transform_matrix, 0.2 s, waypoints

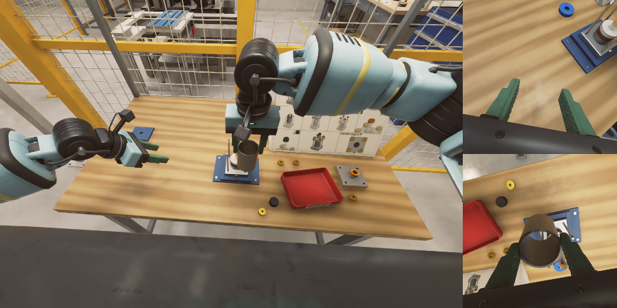R 427 -23 214, 0 0 -100, 1 100 0, 55. L 463 254 128, 45 -46 -77, -71 -70 0, 56. Base. Camera 134 4 558, 62 3 -78, 6 -100 0
right matrix: -1.000 0.007 0.000 0.427 0.007 1.000 -0.004 -0.023 0.000 -0.004 -1.000 0.214; gripper: 0.055
left matrix: 0.541 -0.711 0.449 0.463 -0.545 -0.703 -0.456 0.254 0.641 0.002 -0.768 0.128; gripper: 0.056
base: 0.000 0.000 0.000

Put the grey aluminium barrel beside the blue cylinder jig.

right matrix: -1.000 0.016 0.000 0.402 0.016 1.000 -0.004 -0.034 0.000 -0.004 -1.000 0.174; gripper: 0.045
left matrix: 0.541 -0.711 0.450 0.463 -0.545 -0.703 -0.456 0.254 0.640 0.001 -0.768 0.128
